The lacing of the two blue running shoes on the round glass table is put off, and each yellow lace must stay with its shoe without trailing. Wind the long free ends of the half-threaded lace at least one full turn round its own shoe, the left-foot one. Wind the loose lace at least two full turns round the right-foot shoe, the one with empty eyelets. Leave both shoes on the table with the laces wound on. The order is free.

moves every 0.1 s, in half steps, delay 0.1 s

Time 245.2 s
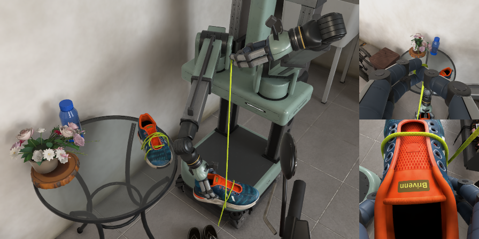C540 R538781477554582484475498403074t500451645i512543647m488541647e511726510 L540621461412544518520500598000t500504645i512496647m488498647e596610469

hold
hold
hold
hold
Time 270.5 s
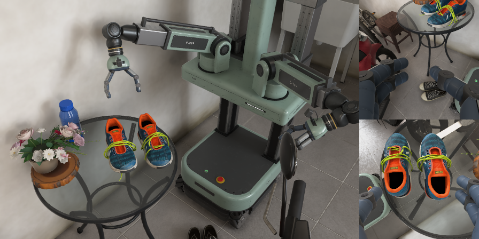C540 R445707542516586452405500468107t500438645i512561647m488561647e456663583 L595714475415553499509515598030t500524646i512477646m488477646e638685498

hold
hold
R498500499
hold
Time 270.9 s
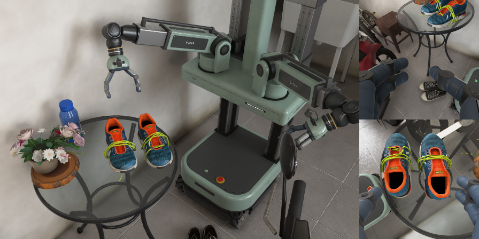C540 R445707542516586452405500468107t500438645i512561647m488561647e456663583 L595714475415553499509515598030t500524646i512477646m488477646e638685498

hold
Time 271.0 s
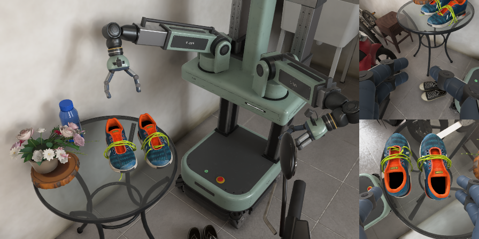C540 R445707542516586452405500468107t500438645i512561647m488561647e456663583 L595714475415553499509515598030t500524646i512477646m488477646e638685498

hold
hold
hold
hold
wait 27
done
